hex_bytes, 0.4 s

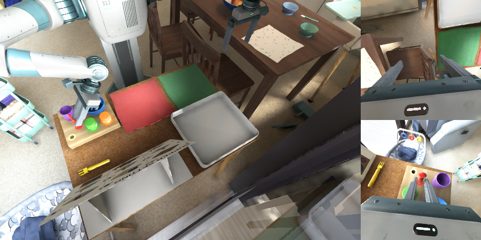R -404 671 397, -50 79 -36, -59 0 81, 25. L 294 541 770, 0 100 0, -86 0 -51, 128. Base. Camera 750, 4 85 52, 100 -5 0

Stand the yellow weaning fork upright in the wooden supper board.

80E7875BF804774815CEF8018047FF800800800000800800800
